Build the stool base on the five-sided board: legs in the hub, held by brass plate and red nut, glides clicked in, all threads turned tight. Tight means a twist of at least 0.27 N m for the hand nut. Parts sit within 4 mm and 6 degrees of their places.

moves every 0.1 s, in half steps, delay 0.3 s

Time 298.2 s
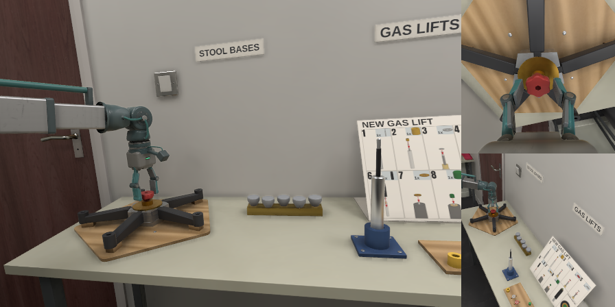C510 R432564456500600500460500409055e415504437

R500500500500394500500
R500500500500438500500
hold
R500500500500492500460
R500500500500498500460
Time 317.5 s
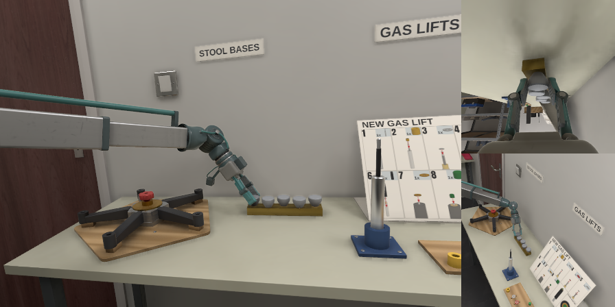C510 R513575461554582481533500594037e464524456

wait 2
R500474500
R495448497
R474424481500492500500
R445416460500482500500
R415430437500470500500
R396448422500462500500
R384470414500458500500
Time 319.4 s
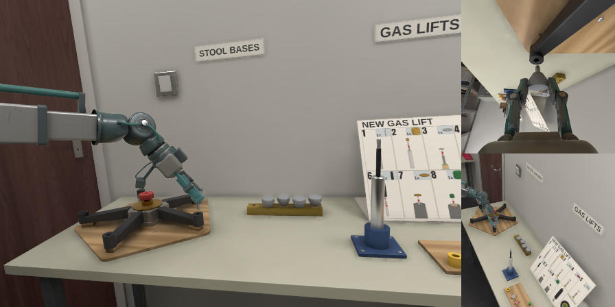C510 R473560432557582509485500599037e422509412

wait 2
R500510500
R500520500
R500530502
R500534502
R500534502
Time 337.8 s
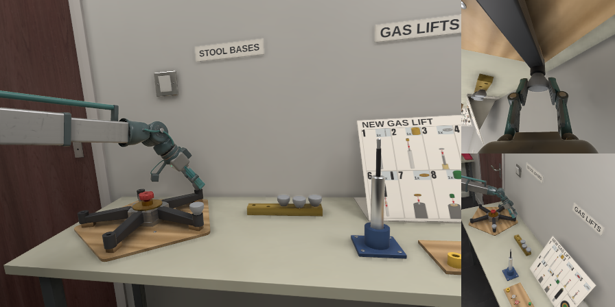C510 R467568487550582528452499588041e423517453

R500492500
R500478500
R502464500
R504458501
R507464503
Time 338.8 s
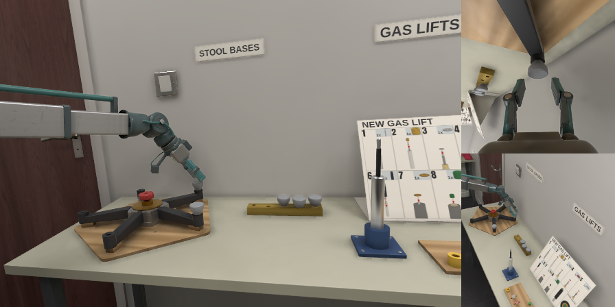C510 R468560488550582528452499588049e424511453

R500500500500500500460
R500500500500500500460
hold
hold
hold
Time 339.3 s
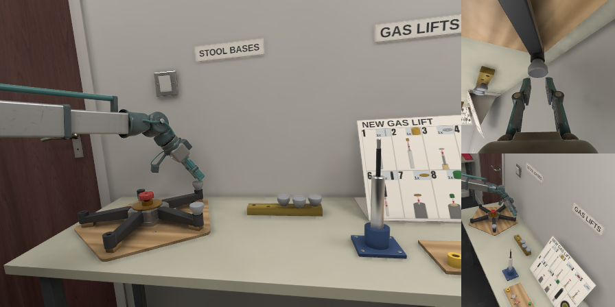C510 R468560488550582528452499588021e424510453

hold
R500504500
R500512500
R500518500
R502522502
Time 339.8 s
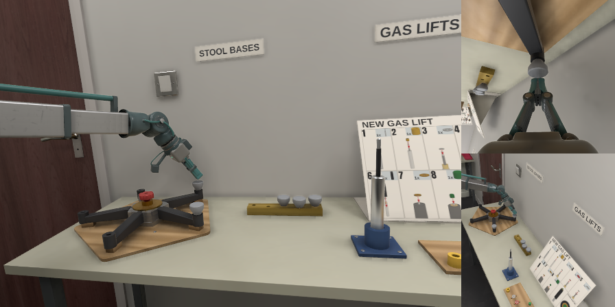C510 R468560488550582528452499588000e424510453

R502522502
R504524501
R505530503
R507536503
R507540503
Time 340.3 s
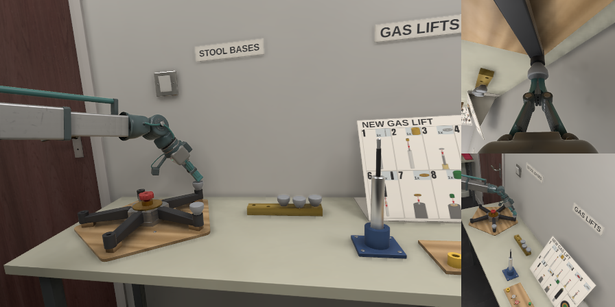C510 R468562488550582528452499588000e424512453

hold
hold
R507538505
hold
hold
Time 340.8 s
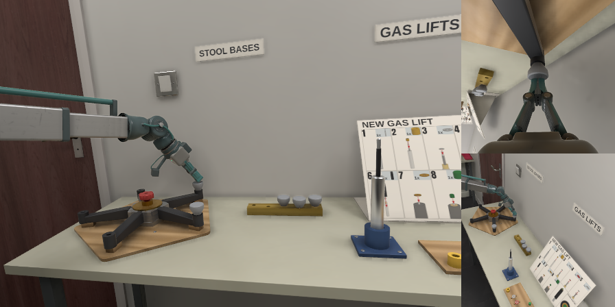C510 R468563488551581529452499588000e423513453

R507514505
R513490502496502503540
R542474488496508503540
R578464471498514500540
R607468451500518500540
R623486440500522500528
R631504438500524500500
R634512436500524498500
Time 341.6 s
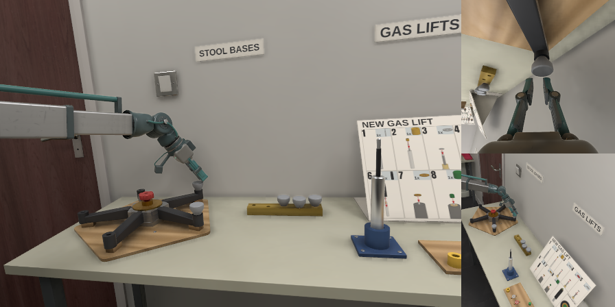C510 R473560486551582526455500589026e428510453

R634516434500524498500
R634520436500524498500
R634522436500524498500
R634524436500524498500
R632524436500524500500
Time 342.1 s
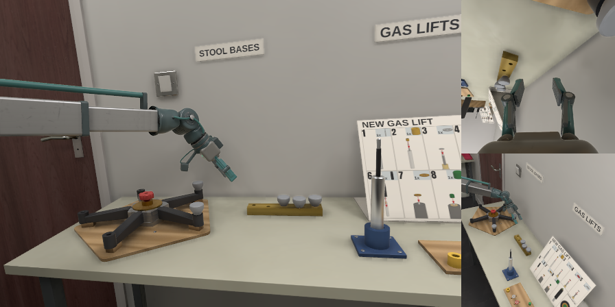C510 R498559474554582518469500595053e449510448

R628526437500524500500
R611526444500522500500
R589524456500518498500
R556516473
R530508486
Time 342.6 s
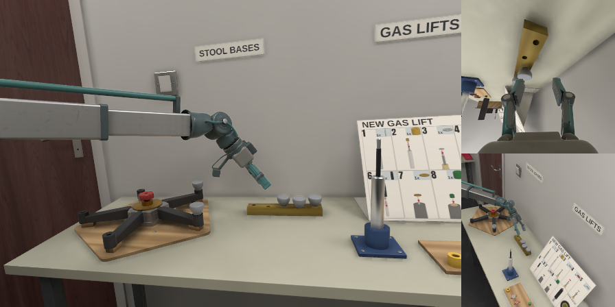C510 R524564462557582509485500599053e472514442

hold
hold
hold
hold
hold
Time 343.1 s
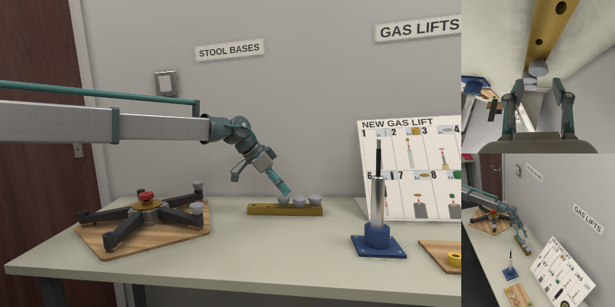C510 R536567456558581504492500600053e483517440

R498514502
R498528502
R498540502
R500542502
R500534500
R500524500
R500512500
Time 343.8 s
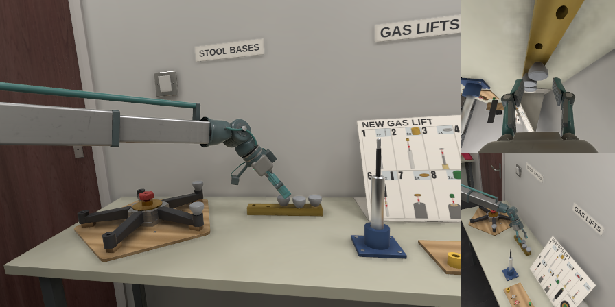C510 R536570456558581504492500600053e483520440

hold
hold
R500500500500500500460
R500500500500500500460
R500500500500500500460
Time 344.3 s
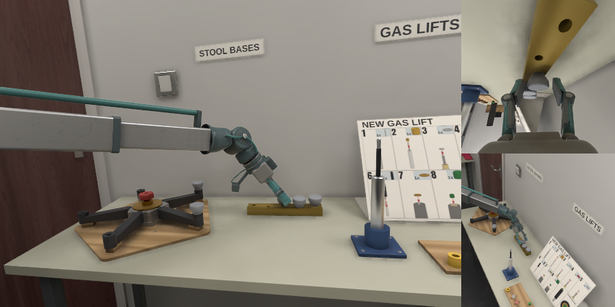C510 R536575456558581504492500600053e483524440

R500500500500500500460
R500500500500500500460
hold
hold
hold
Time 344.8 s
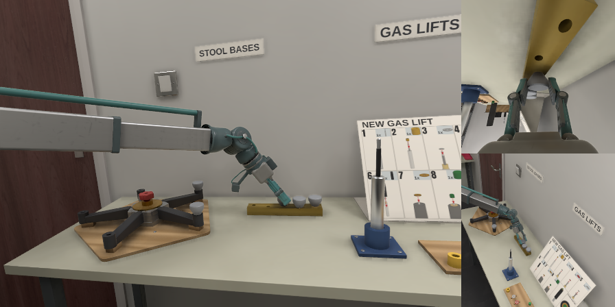C510 R536575456558581504492500600038e483524440

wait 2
R500478500
R498452500
R485416505500498500500
R468396512500496500500
R435398523500492500500
R408414532500488500500
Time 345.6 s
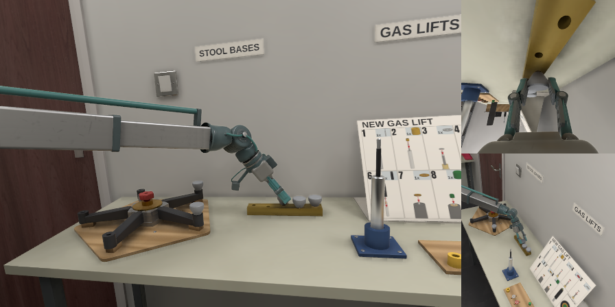C510 R536572456558581504492500600037e483522440

R385440538500484500500
R374462542500482500500
R366478546500482500500
R365488548500482500500
R363494549500482500500
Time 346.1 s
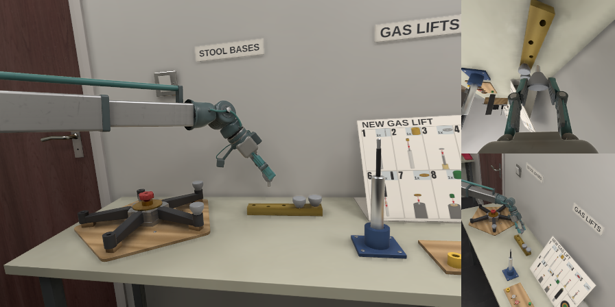C510 R524555461558581508487500599037e471506442

R363496549500482500500
R362498547500482502500
R362498547500482502500
R362498547500480502500
R362498547500480500500
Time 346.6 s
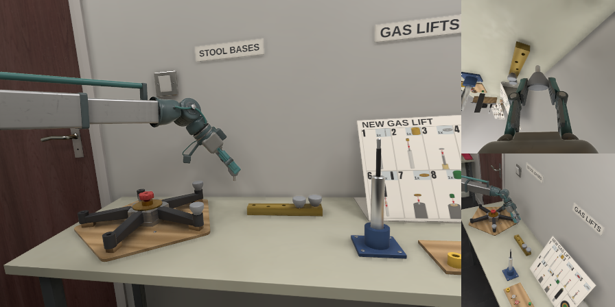C510 R497552470557581515475500597037e446503445

R362498547500480500500
R362496547500482500500
R363496549502482500500
R363498549502482500500
R363498549500482502500
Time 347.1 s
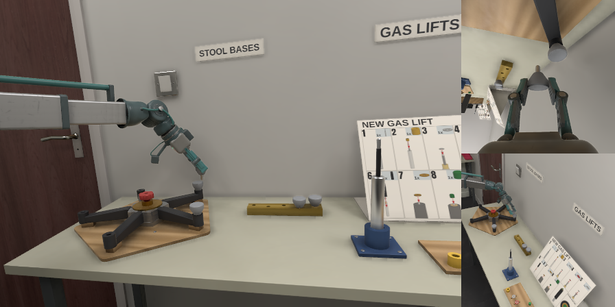C510 R470551479554581522462500593037e423503448

R362498547500482502500
R362502547500482502500
R362506547500480500500
R364520546500480500500
R374534542500482500500
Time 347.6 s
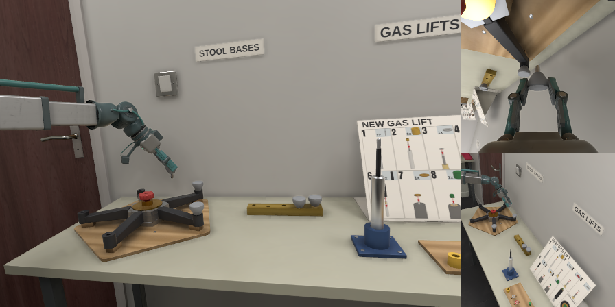C510 R442551489551581528451500587037e400502452

R400548533500486500500
R433556523
R464544513
R483526505500498502500
hold
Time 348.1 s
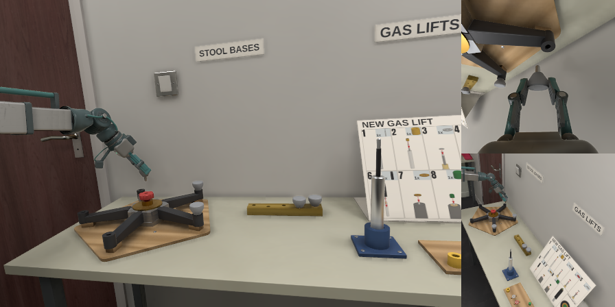C510 R417555498548581534441500581037e379506456

hold
hold
hold
hold
R500510500
